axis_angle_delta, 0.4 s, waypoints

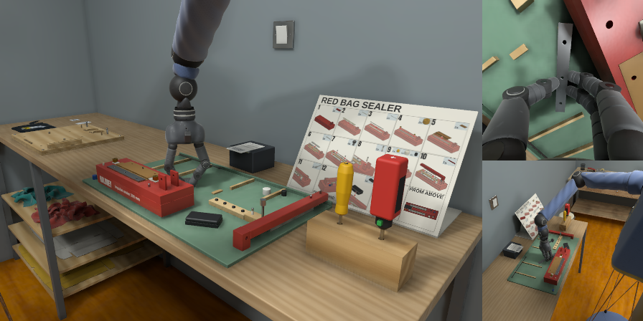R 688 -16 35, -3 -5 -100, -91 41 1, 12, tips 0 -18 176, 15 17 178, -15 17 178. Camera 261 -917 406, 54 79 -30, 82 -57 0

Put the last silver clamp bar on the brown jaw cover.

position: 0.0 0.0 -0.1; gripper: 0.6; thumb: 0.0 0.3 -0.1; index: 0.0 -0.5 -0.2; middle: 0.0 -0.4 -0.1
